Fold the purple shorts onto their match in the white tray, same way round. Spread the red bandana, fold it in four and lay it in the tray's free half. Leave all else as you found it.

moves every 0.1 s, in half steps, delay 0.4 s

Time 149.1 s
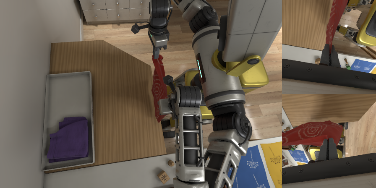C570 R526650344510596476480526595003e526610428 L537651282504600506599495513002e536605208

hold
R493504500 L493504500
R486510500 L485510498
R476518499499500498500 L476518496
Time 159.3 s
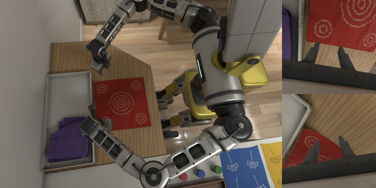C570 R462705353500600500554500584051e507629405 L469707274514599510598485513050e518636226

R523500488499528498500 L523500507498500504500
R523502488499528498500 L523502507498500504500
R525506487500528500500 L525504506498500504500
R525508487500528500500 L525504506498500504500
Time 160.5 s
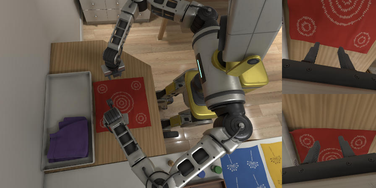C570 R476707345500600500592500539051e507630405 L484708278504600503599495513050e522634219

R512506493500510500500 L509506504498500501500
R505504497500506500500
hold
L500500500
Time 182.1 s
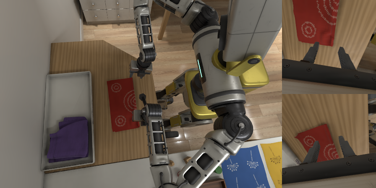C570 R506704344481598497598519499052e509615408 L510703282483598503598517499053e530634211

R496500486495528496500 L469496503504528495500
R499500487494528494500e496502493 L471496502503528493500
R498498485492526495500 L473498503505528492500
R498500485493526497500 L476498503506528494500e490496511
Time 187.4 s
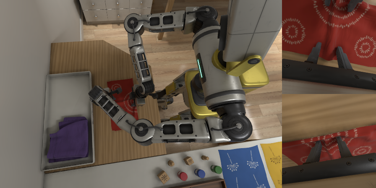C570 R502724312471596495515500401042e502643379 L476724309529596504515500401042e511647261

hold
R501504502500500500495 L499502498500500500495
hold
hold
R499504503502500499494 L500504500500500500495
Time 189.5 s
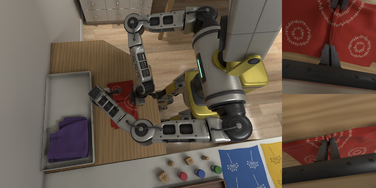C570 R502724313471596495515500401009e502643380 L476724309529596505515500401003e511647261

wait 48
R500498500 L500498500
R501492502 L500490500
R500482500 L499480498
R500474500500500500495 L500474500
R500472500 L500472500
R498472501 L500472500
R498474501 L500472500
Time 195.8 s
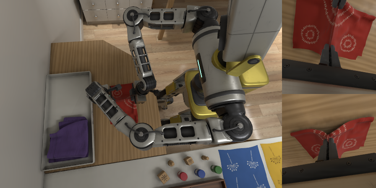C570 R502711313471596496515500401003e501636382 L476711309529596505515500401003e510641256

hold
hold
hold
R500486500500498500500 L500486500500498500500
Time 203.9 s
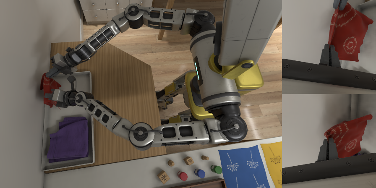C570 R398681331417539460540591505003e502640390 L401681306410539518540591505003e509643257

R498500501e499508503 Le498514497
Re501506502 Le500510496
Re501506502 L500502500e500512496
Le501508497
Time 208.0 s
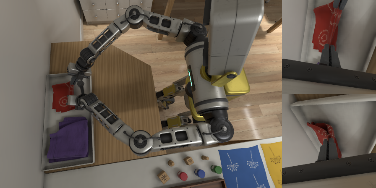C570 R418710334447577463579560510003e503645393 L421710308440577522580559510003e509654251

R521518503504500483500 L523518502504500483500
R521518503503500482500 L520518502502500485500
R521516503501500483500 L520516502501500483500
R518512503502500485500 L521514503501500483500
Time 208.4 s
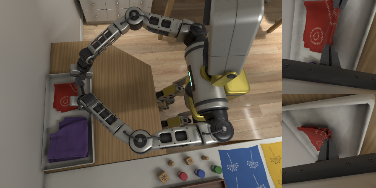C570 R422714335457583465586549511003e502647393 L426714309450584523587549511003e509655252

R515512502503500486500 L517510501501500487500
R513510501502500489500 L510508501501500490500
R510506501 L507506500500500493500
R504504502501500497500
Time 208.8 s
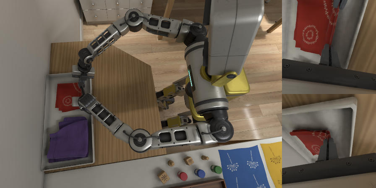C570 R427718335468588466592538512003e502648392 L430718309461589524592537512003e509657253

hold
hold
hold
hold
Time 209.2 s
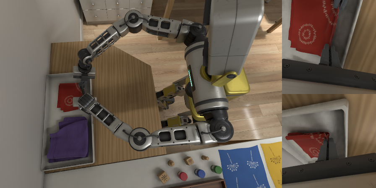C570 R429719335474591467594532513003e502649391 L432719310467591525594531512003e509658255

hold
hold
hold
L500500500501500497500
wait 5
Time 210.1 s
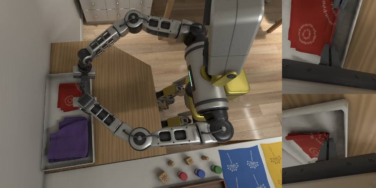C570 R429720335474591467594531513003e502649391 L432719310468591525595530512003e509658255

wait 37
R500502500500500500515 L500502500500500500515
hold
L502502499
hold
R500498500500500500503 L500500500500500500503
R500494500 L500496500
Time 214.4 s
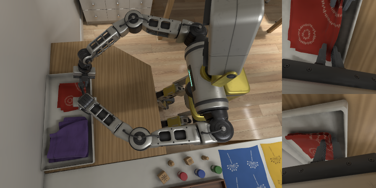C570 R429720336474591467594531513018e502649391 L433720310468591525595530512018e509658255

R500490500 L501490502
R502486499 L503484501
R504482500 L504482500
R508480502 L507478500
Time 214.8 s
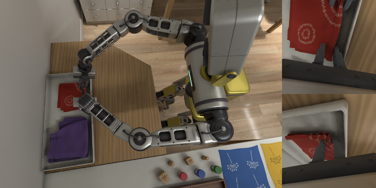C570 R429720336474591467594531513021e502649391 L433720310468591525595530512021e509658255

R513476501500500500503 L510476501500500500503
R515470502 L514472503
R515464502501500497508 L515464502500500500508e499474484
R518456503 L518454503501500497500e501466483
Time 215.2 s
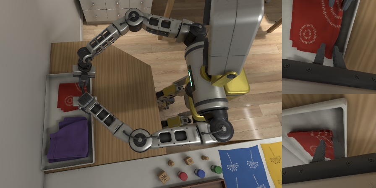C570 R430717336474591467594531513021e502648392 L433717310468591525595530512021e509657254

R520450502500500496512e510462515 L521450503500500496512
R523446502502500492500e507462507 L523446502500500493500
R521446503502500492506 L521446503502500492506
R520456502500500493500 L518456503502500492500
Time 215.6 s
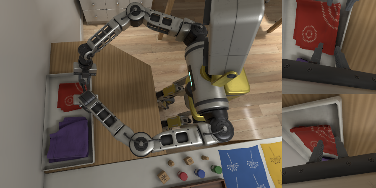C570 R433709336475591467594531513032e503643395 L436709310468591525595530512032e509653250

R514470503 L514470503
R507486500501500497500 L507484500
hold
hold
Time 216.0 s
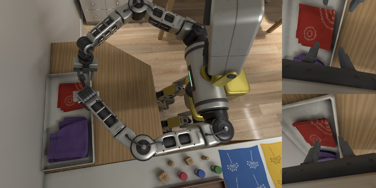C570 R438698337479592468596526513050e505635398 L441698311472593526596525512050e509646248

R500500500
R505498504500500500540 L501500497500500500540
R514494510503496501540 L509496487498496501540
R524490523507494503540 L517488475497494499540
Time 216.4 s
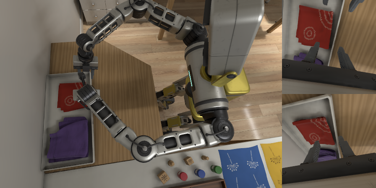C570 R439695337481593468596524513050e506633399 L443695311473593526596524512050e510644247

R537484533509492504524 L523482462496492500520
R545480538509488504500 L528478454495490503500
R549478540511488502500 L533478451494488502500
R549478540511488502500 L530478450496488500500
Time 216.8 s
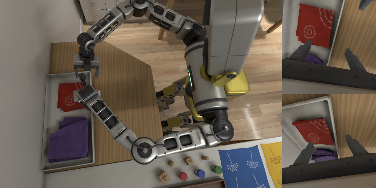C570 R441694338481593469596524515095e506632400 L444694309473593525596524514103e510643245

R547478541511488502500 L530480450496488500500
R547478541511488502500 L530478450496488500500
R549478540511488502500e536480539 L531478452494490502500e527478460
R549480540511488502500e538482538 L531478452494490502500e528476461
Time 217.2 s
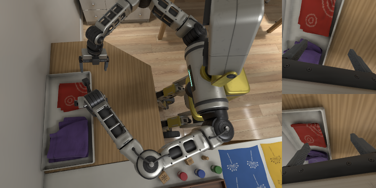C570 R451690347480595475594526524110e512628409 L450689299470593519594526521110e513640235

R547480541511488502500e540486537 L531478452496488500500
R547480541511488502500 L530478450496488500500
R547478541511488502500 L530478450494488502500
R547478541511488502500 L533478451494488502500
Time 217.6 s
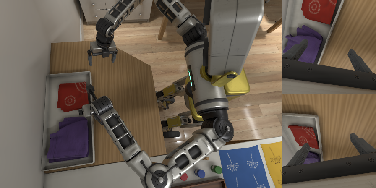C570 R462685356480596481590526535110e520624418 L457685288467594513592529527110e519636225

R547478541511488502500 L533478451496490500500
R549478540511488502500 L530478450496490500500
R549478540511490502500 L530480450494488502500
R546480539511490502500 L529480453494488502500
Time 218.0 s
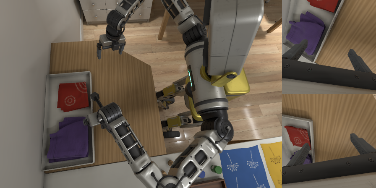C570 R472680365479597487586525545110e528622427 L464680277465593506588531535110e525633217

R540482537511490502500 L528480459496490500500
R533486529508492502500 L523484465496492500500e528488480
R524490520506494501500 L516490473497494499500
R516494514503496501500 L511494484498496501500
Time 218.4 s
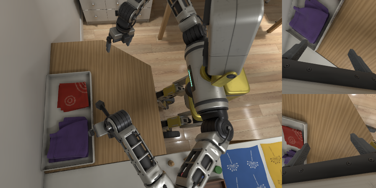C570 R483675374477597493581523554110e538623434 L471675267463593500585533541110e532631210

R507496507502498499500
hold
R499500498
L500500500
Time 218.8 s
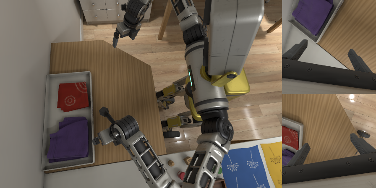C570 R489673379476597496577522560110e545626439 L475672260463593496583535545110e538630205

hold
hold
hold
hold
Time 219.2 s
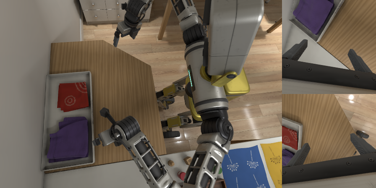C570 R490672380476597497577521560110e546626439 L475672259463593495582535545110e539630205

hold
hold
hold
hold
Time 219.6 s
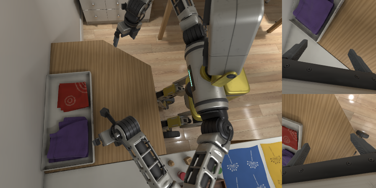C570 R490672380476597497577521560110e546626439 L475672259463593495582535545110e539630205

hold
hold
hold
hold
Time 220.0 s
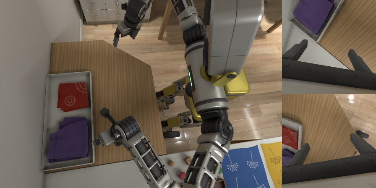C570 R490672380476597497577521560110e546626439 L475672259463593495582535545110e539630205

done
